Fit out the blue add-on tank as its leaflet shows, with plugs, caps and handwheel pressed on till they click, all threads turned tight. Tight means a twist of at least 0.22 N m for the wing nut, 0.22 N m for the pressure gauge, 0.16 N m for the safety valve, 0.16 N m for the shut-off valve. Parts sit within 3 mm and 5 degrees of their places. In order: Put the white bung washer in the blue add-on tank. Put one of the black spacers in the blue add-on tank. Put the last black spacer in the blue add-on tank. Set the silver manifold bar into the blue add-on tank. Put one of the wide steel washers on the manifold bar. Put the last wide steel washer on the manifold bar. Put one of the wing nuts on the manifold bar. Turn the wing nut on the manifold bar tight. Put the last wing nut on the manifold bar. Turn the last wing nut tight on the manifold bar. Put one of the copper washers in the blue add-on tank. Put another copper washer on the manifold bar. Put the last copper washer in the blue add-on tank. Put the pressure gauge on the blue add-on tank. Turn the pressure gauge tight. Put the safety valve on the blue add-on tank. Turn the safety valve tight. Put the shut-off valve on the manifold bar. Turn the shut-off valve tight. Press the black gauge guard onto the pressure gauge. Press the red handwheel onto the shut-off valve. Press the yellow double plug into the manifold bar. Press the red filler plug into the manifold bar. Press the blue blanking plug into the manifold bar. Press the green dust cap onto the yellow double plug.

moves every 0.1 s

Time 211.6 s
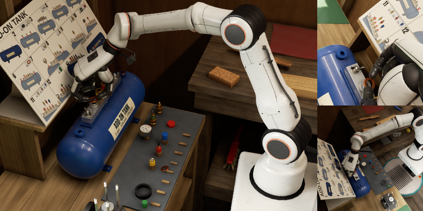C539 R447756572500600500404500473010t524543655i525587657m509562594r486559584l470558576e560660531

R501500499
R500502499
R500505499
R501506499
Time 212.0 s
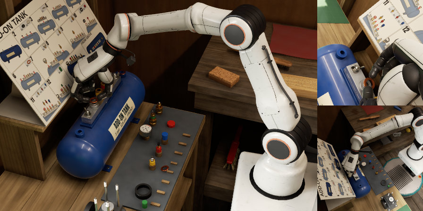C539 R446757573500600500404500473010t525543655i525587657m509563596r486559585l470557577e559661531

R501506499
R500505499
R500504499
R501502499
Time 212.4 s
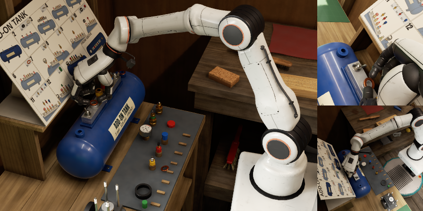C539 R446760573500600500404500473010t525543655i525587657m509563596r486559585l470557577e558661532

hold
R502500498
R502501498
R501502498
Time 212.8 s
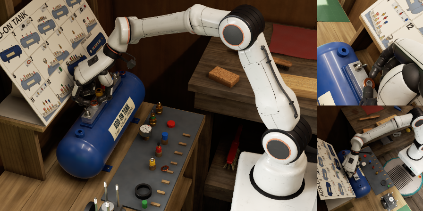C539 R446760573500600500404500473009t525544655i525587657m509563596r486559585l470557577e559661532

Rt500501500i500499500
Rt500501500i500500501
R501501499t500499500i500501501
Rt500498500i500502500
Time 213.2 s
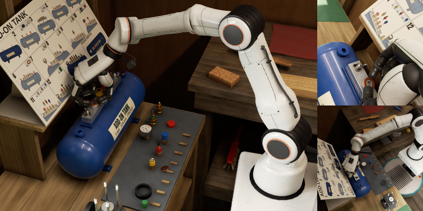C539 R446760573500600500404500473010t525544655i525587656m509563596r486559585l470557577e559661532

Rt500497500i499503500
Rt500496500i499504500
Rt500493501i499508500m500499503r500500503l500499502
Rt499493501i499505500m500499506l501498504
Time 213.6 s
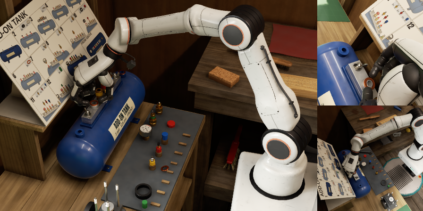C539 R446761573500600500404500473016t525539655i524592656m509562597r486559586l470557578e558661532

Rt500499500m500499507r500501504
Rt500502499m500500505r500500503l500500502
Rm500500503r500500503l500500502
Rl500500502
Rr500499502l501500503
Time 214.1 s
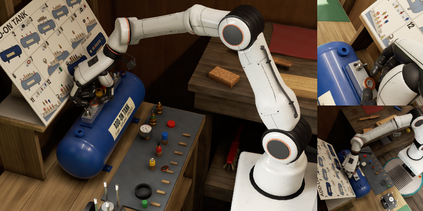C539 R446761573500600500404500473018t525539654i524595656m509561605r486559592l470555583e558661532

hold
Rr500499502
R501494498500501500500r500499502
R503485497501504500500
R512479494502510500500
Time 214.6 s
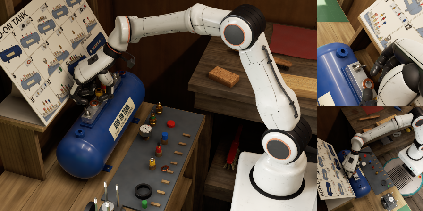C539 R447758572500600500403500476018t525539654i524595656m509561605r486557594l470555585e560660530

R527480487503517500500
R534486484503520500500
R533495484504520500500
R528503486504519499500t499497500i500503500
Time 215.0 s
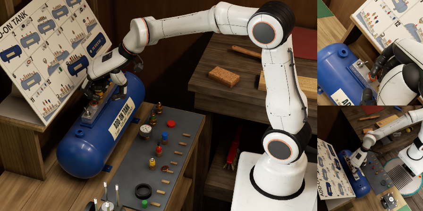C539 R460752567500600504400500504018t524539654i524595656m509561605r486557594l470555585e577652518

R523506488503517498500
R520506490502515498500
R519506491503514499500
R517506491503513499500m500500501
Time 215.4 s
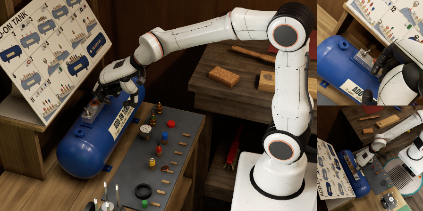C539 R469755563503600507404500529022t524536654i524598656m509561605r486557594l470555585e586649511

R515506492502513498500
R514507492502513498500
R515507492503514498500
R516508492503515497500
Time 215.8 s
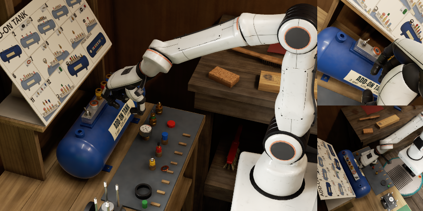C539 R476758560506599508412501548022t524536654i524598656m509561606r486557594l470555585e591649508

R516509492502515497500
R517511491502517497500
R520514490503521497500
R521516490503525497500
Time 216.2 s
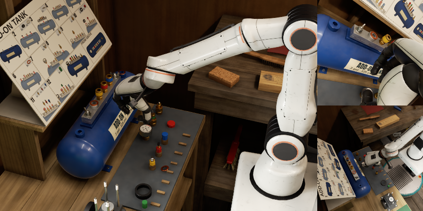C539 R484763557511599509429502570022t524536654i524598656m509561606r486557594l470555585e592649507

R523520489503528496500
R524523489503529495500
R525526489502530494500
R524528490501530494500
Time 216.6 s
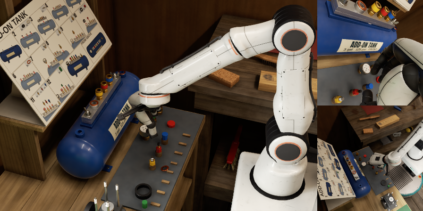C539 R494772553519598505466502594022t524536654i524598656m509561606r486557594l470555585e583650508

R523530491500529494500
R521533492499529494500
R521538491499530494500
R517539493499527494500
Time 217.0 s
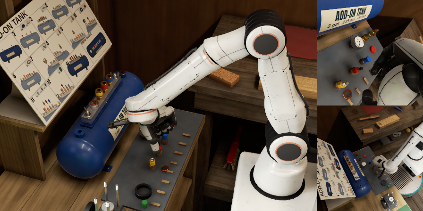C539 R504787549526596494511503599022t524536654i524598656m509561606r486557594l470555585e566654510

R513537495499523495500
R510533497498518497500
R506525498499512498500
R504517499499508499500
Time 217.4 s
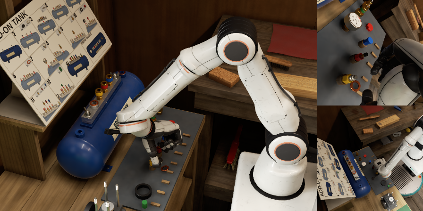C539 R508801547528595485538503592022t524536654i524598656m509561606r486557594l470555585e551661513

R502513499499505499500
R501509499500503500500
hold
hold
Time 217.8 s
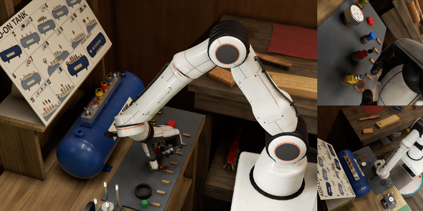C539 R509805547528594483543504590022t524536654i524598656m509561606r486557594l470555585e548663514

hold
R501507499
R501514499
R501515499
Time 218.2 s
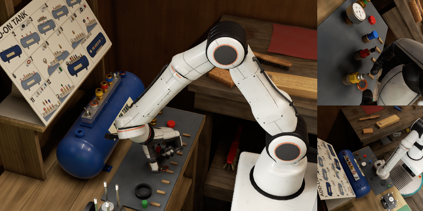C539 R509808547528594483543504590022t524536654i524598656m509561606r486557594l470555585e546665515

R501512499t501503500i500497500
R501510499t501505500i500495500
R501509499i500495500
R501505499t500503500i500495500
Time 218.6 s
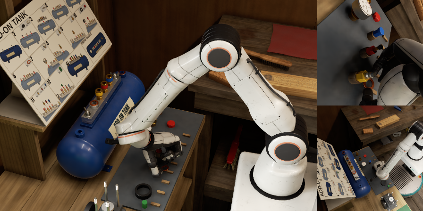C539 R509814547528594483543504590016t524540654i524593657m509561606r486557594l470555585e543667515

Ri501495500
Rt500502500i501495500
Rt500502500i501495500
R500500499t500503500i500495500
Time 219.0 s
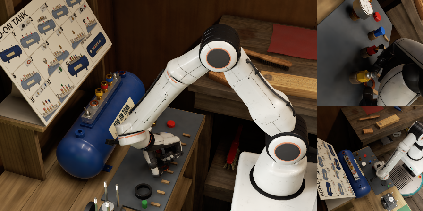C539 R509814547528595483543504590011t525542654i525588657m509561606r486557594l470555585e543667515

Rt500503500i500495500
Rt500504500i500495500
Rt500500499i500498499
Rt500502499i501496498m500500497r500500497l500501497
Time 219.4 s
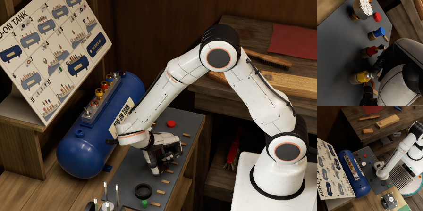C539 R509814547528595483543504590008t525544655i525586657m509561606r486557594l470555585e543667515

Rm500499495r500500496l501500496
Rt500504499r500500496l501500496
Ri500496499m500500495r500500496l501501496
R501498499i500495498m500500495r500500496l500501496
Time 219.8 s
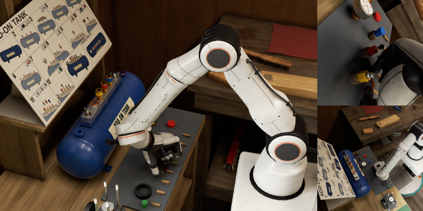C539 R509814547528595483543504590008t525544655i525585657m509561600r486557589l470556580e543667515

R501494499i501495498r499500496
R501489499500499500500t500503499i501497498m500500496r499501496l500501497
R500485499500498500500m500502498r499502498l500501499
R499481499500495500500
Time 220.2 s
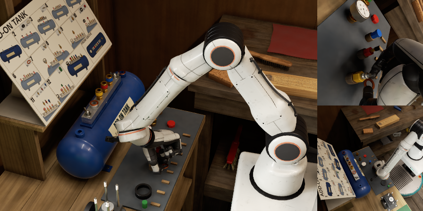C539 R509810547528595483542504591008t525544655i525585657m509561595r486558584l470557576e546665514

R499476498501492501500i500497499m500501501r500501501l500500501
R496467498502486502500
R493459497502480502500
R488453497502475502500
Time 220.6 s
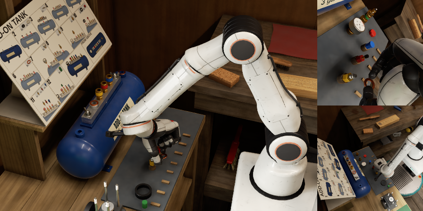C539 R507795547528596491522503598009t525544655i525585657m509562595r486558585l469558577e559657510

R484454496502472503500i501496498l501500500
R479458496502470504500t500504499m500500499r500501499l501500499
R476461496501468504500i501495498m500500498r500501498
R475467497501469504500m500501497r500501497l500501498
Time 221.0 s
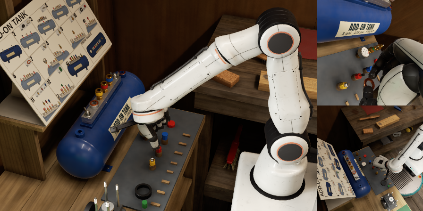C539 R497777546524597505476501597009t525544655i525585657m509562595r486559584l469558576e578651507

R472470497500469505500
R470473497499469505500
R468476497499469505500
R466480497498469505500
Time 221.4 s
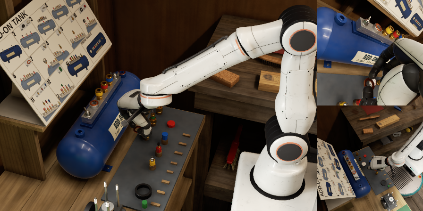C539 R483765546514598514434499575009t525544655i525585657m509563592r486560583l469559575e590649507

R466484498497471505500
R468487499497474505500m500500499r499501499l501500499
R472490499498478504500
R476493499498482504500
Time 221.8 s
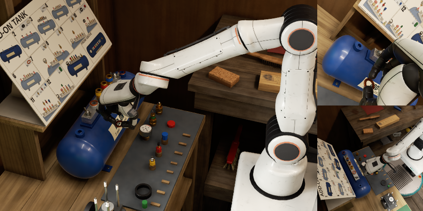C539 R469759545504599514409498542009t525544655i525585657m509563592r485560582l469559574e589649507

R478495500497485504500
R480496501497486503500
R481498500498488502500
R480498499498488502500
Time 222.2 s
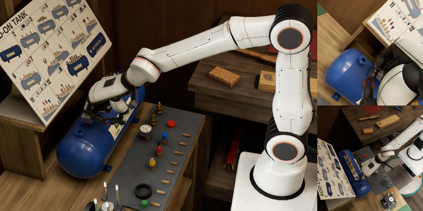C539 R459757546499599512402496521009t525544655i525585657m509563592r485560582l469559574e584650510

R480499499498488502500
R479501500497488502500
R476503499497487502500
R472505499497486502500
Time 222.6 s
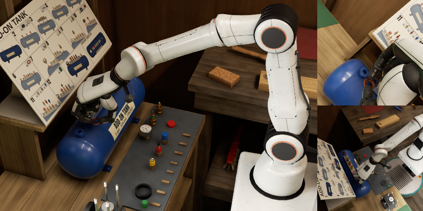C539 R449758545495600509400495502009t525544655i525585657m509563592r485560582l469559574e575651513

R469509499497486502500
R474513499497488502500
R482516499497491502500
R492512499498495501500
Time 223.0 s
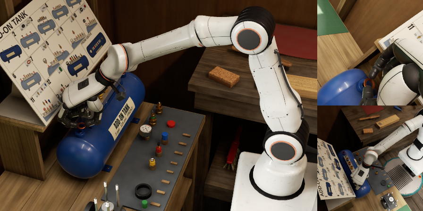C539 R438763545493600505402494483009t525544655i525585657m509563592r485560582l469559574e563656519

R497506499499498501500
hold
hold
R501500499t500503499i500497498m500500502r500500501l501499501
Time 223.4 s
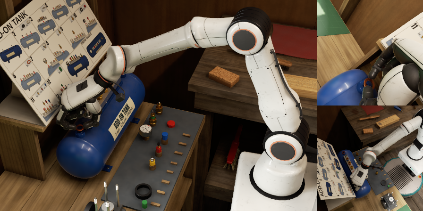C539 R437764545492600504402493481009t525544655i525585657m509563592r485560582l469559574e561657520

R501501499m500499503r500499502l501499502
R499504499m500499504r500499503l501499503
R499506499
R500506499
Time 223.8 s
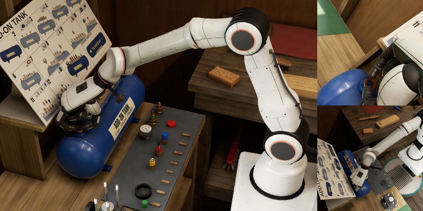C539 R437766545492600503402493481009t525544655i525585657m509562595r486559585l470557577e560658520

R500505499
R500505498
R500504498
R501502499
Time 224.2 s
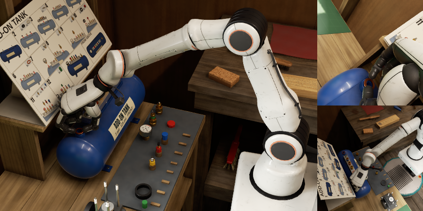C539 R436768545492600504402493481009t525544655i525585657m509562596r486559585l470557577e559658521

R502502499
hold
R502503498t500503499i501495498
R501503498m500500499r500500499
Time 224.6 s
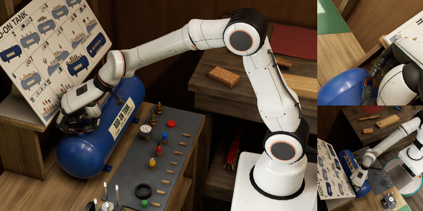C539 R436768545492600504402493481008t525544654i525586657m509562596r486559585l470557577e559658521

R501504499t500502500i500497499
Rt500500501i499500500m500500501r500499500
Rt500499501i500501500m500500501r500500501
R501503498t500498501i500502500
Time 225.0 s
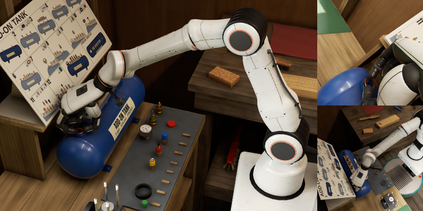C539 R436769545492600504402493481009t525544654i525586657m509562596r486559585l470557577e559658521

Rt500497500i500503500
Rt500496500i499503500
Rt500492501i499507500m500500503r500499502l500499502
Rt499491502m500500506r500498504
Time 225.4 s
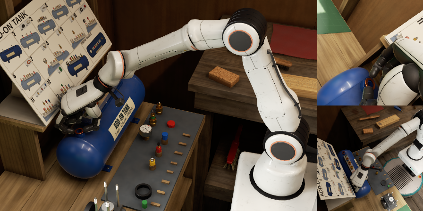C539 R436769545492600504402493481014t524541653i524591657m509562597r486559586l470557578e559658521

Rm499500507r500498506l500500504
Rt500498501i500501499m499500505l500500504
Rt500503500m500500503r500500503l500500502
Rt500504500m500500502r500500502l501500502
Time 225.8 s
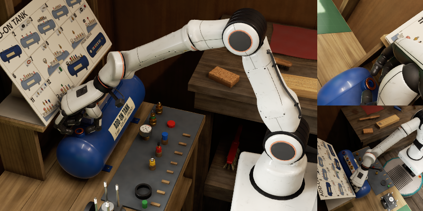C539 R436769545492600504402493481022t524535655i524595656m509562604r486557592l469556582e559658521

Rl501500502
hold
Rr500500501l500499501
R501498499
R501496500499500500500
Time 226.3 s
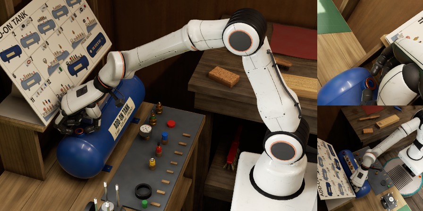C539 R436769545492600504402493481019t524538655i524595656m509562605r486557594l469556584e559658521

R502496500t501504499i501495500
Rt501505499
R501499499
Rt500502500i500495500
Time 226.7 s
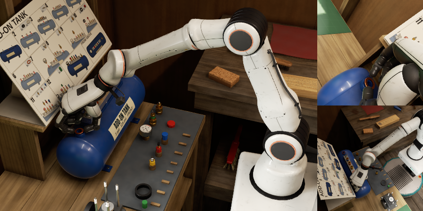C539 R437768545492600503402493481012t525543654i525591656m509562605r486557594l469555584e559658521

hold
Rt500501500i500495500
Rt500503500i501495500
Rt500503500i501495500
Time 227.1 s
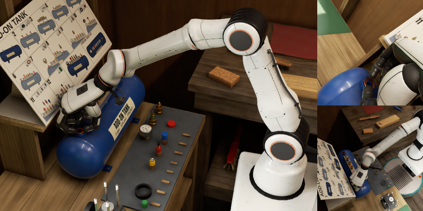C539 R437768545492600503402493481009t525544655i525586657m509562605r486557594l469555584e559658521

Rt500499500i500499500
Rt500502499i500497498m500500499r500501498l501500499
Rt500503498m500500495r500500496l501501496
Rt500505498i501495498r500500496
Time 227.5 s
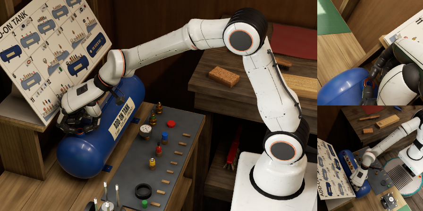C539 R437768545492600503402493481009t525544655i525585657m509562603r486557592l470556583e559658521

Rm500500495r500500496l501501496
Rm500500496r500500496l501501497
Rm500500496r500500496l501501497
Rm500500496r500501496l500501497
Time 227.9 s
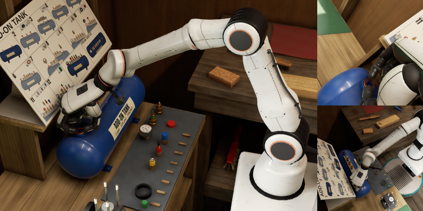C539 R437768545492600503402493481008t525544654i526585657m509562597r486557587l470557578e559658521

Rm500500496r500501496l500501497
hold
Rm500501497r499501497l500501498
hold
Rr499502498
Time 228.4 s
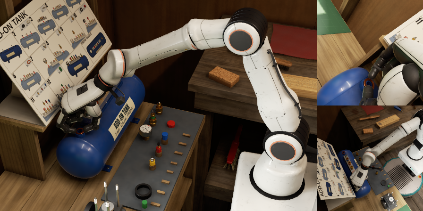C539 R437768545492600503402493481009t525544654i526585657m509563592r486559582l469559574e559658521

hold
hold
R501497498
R501493498
R501491498
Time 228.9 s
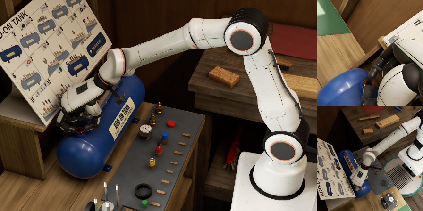C539 R437766545492600503402493481009t525544654i526585657m509563591r485560581l469559574e560658521

R502491498
R502494498
hold
hold
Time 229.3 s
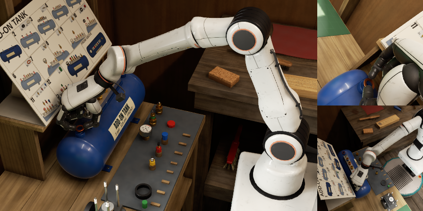C539 R437765545492600503402493481009t525544654i526585657m509563591r485560581l469559574e561657520

R501500499501497502500
R501500499502494505500
R501501499502494505500
R501503499501495504500
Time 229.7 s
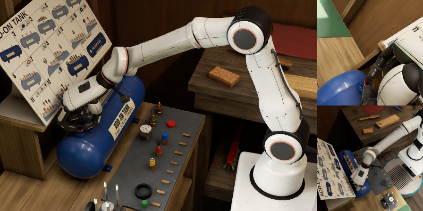C539 R437765545486599504404488474009t525544654i526585657m509563591r485560581l469559574e562657520

R501505499
R501506499500500501500
R500506498
R500505498
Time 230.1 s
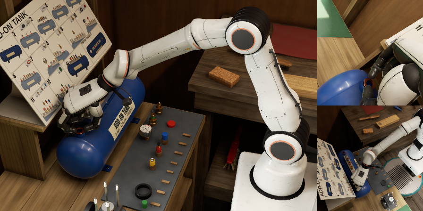C539 R437768545485599504405486473009t525544654i526585657m509563591r485560581l469559574e561657521

hold
R502500500
R502501499
R501501498
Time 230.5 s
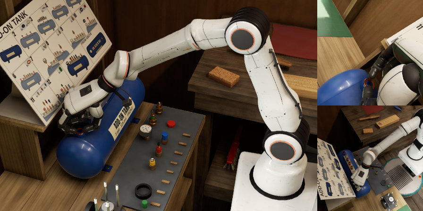C539 R437768545484599504405486473009t525544654i526586657m509563591r485560581l469559574e561658521

hold
R501502499t500503500i500496498
Rt500501500i500499499
Rt500499500i500501500
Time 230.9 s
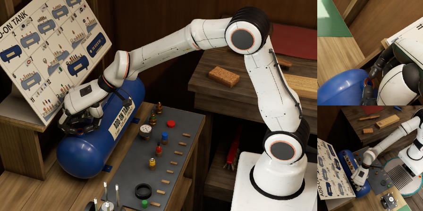C539 R437768545484599504405486473009t525545654i525586657m509563591r485560581l469559574e560658521

R500502498t500498500i500501500
Rt500497500i500502500
Rt500496501i500503500
R501501499t500493502i500507500m500500502r500499502l500499502
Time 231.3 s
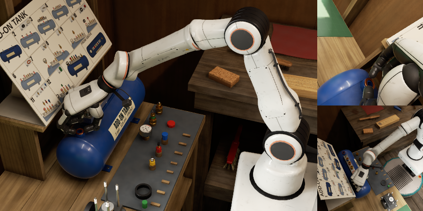C539 R437769545485599504405486473011t524543653i525589657m509563591r486560581l469559574e560658521

Rt499491503i499507500m500499507l500498505
Rt499490503i499505499m500499510r500498509l500499505
Rm500500509l501498507
Rt501501499i500500499m500500506r500499506l501498504
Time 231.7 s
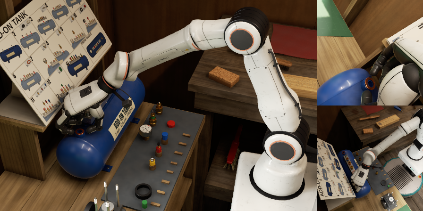C539 R437769545485599504405486473024t523533656i524595656m509562602r486557590l469556581e560658521

Rt501505499m500500504r500500503l501498504
Rr500500503l501500502
Rl501500502
hold
Rt499498500i499502500
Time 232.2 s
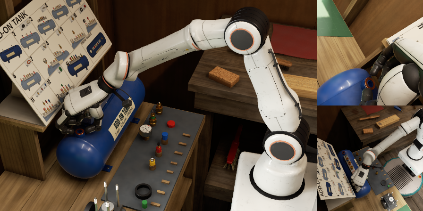C539 R437769545484599504405486473018t524539655i524595656m509562605r486557593l470555585e560658521

R501497499
R501494499
R504486499500499499500
R509479501499499496500
